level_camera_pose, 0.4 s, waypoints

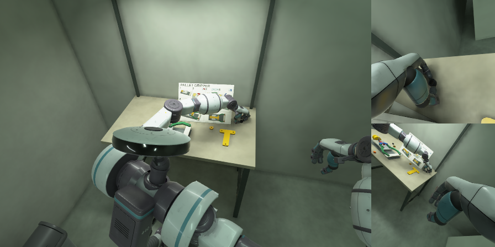R 501 690 485, 0 100 0, -1 0 100, 28, tips 22 33 153, 34 82 155, 9 82 154. L 376 1076 1186, 0 100 1, -91 1 -41, 16, tips 24 -32 133, 26 -84 134, 9 -54 92. Base. Camera 1075, -4 67 74, 100 6 0
R625672371500600500499500600028t500500500i500500500m500500500 L594769547500600501409501459016t500500500i500500500m500500500 B500500500

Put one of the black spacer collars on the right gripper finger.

R625673371500600500499500600029 L594770546500600500409500459010t500497500i500505501
